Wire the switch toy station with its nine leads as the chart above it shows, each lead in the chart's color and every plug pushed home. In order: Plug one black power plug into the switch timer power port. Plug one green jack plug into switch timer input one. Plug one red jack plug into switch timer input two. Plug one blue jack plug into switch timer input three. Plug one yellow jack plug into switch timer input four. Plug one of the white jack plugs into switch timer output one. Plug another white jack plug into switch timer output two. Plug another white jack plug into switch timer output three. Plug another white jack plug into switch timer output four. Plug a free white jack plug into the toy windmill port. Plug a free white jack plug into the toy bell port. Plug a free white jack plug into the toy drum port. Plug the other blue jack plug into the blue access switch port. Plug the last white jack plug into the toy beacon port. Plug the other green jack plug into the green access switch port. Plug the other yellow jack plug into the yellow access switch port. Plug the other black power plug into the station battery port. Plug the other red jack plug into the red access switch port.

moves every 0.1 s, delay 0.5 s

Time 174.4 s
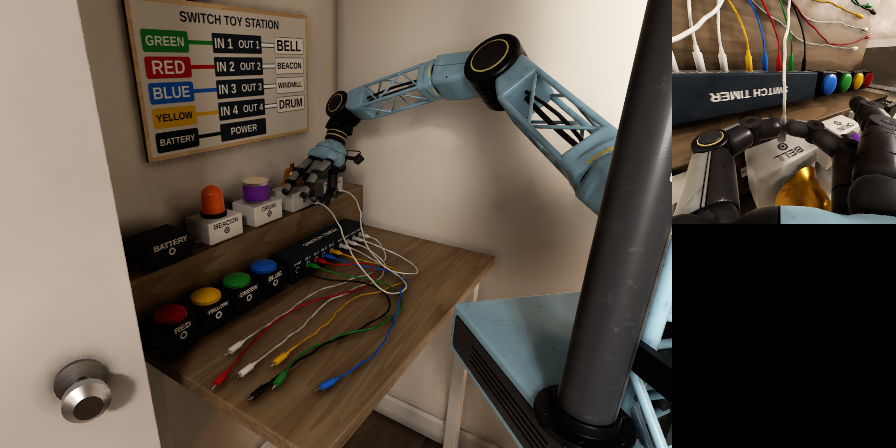C521 R486591528471583452452444432003t500485659i530594676m500511661r470594676e584507480

R497499502t500523483
R498499501
R500500499
R503500496
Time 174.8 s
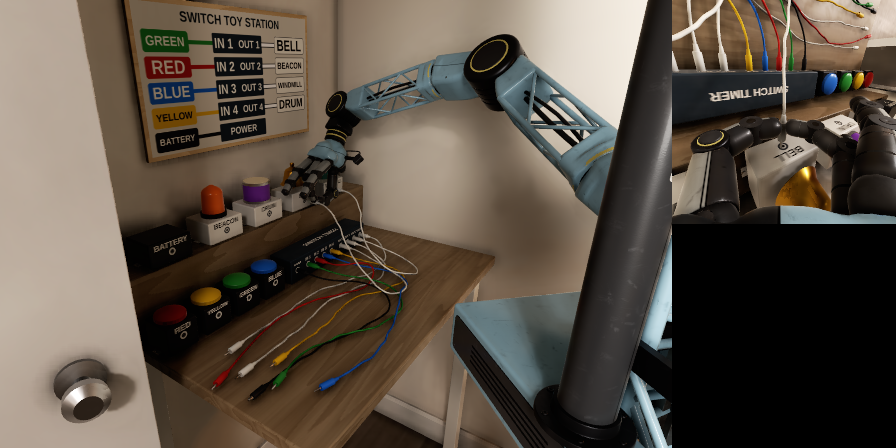C521 R486592528471583452451444432003t500485658i530594676m500511661r470594676e584507480

R503500495500499499500
R501499497t500521486i500498501m500466471r500498501
R496499500t500518489i500493503m500470476r500493503
R494500502t500514491i500492503m500474480r500492503
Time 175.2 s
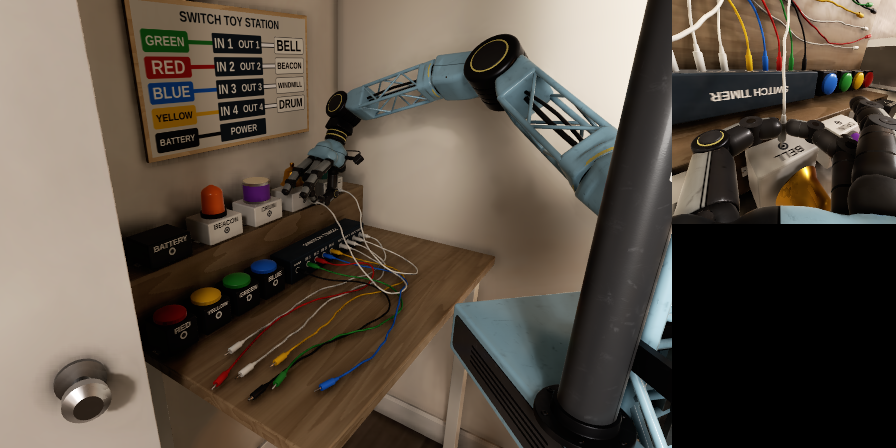C521 R486591528471583452452444432003t500485658i530594676m500511661r470594676e584507480

R495500503t500511494i500495502m500479485r500495502
R497500503i500501499r500501500
Rt500513492i500504498m500476482r500505498
Rt500516490i500505498m500473478r500505498
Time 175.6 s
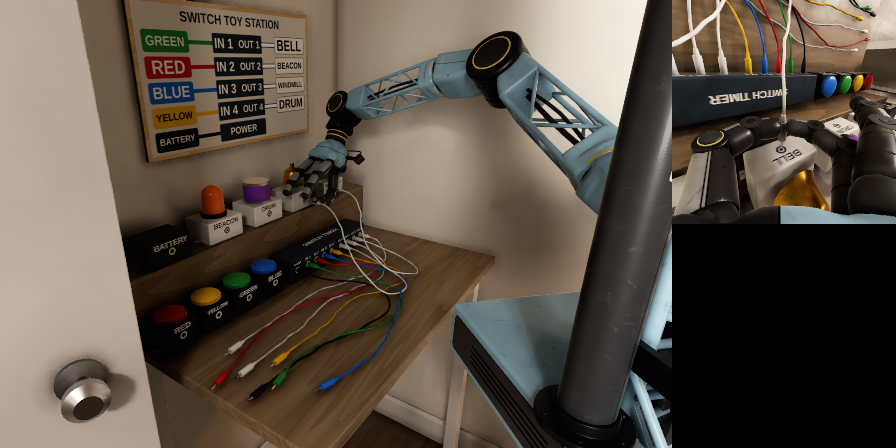C521 R487591527472583452452445432003t500485658i530594677m500511661r470593677e584506479

Rt500518488i500504498m500470475r500504498
Rt500520486i500503499m500467471r500503499
Rt500522484m500464468
R497499501t500523483m500463466
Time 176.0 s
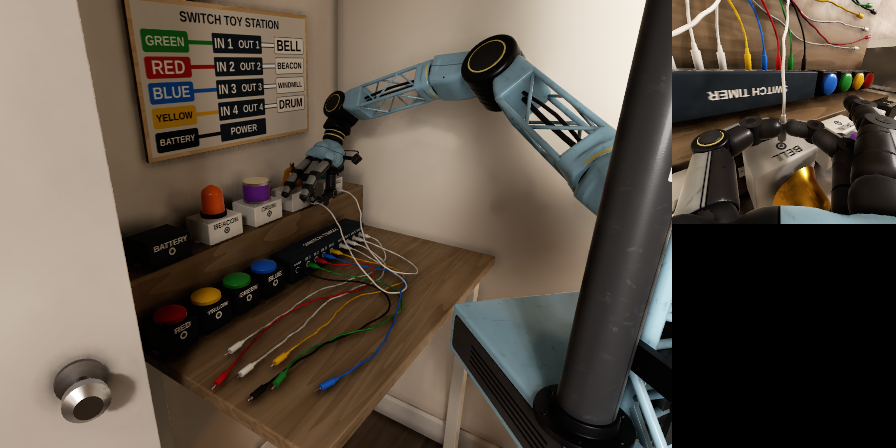C521 R485591528472583452452445432003t500485659i530588679m500511661r470589679e583507480

R495499503i500501500
R493499504
R492499505
R493499505
hold
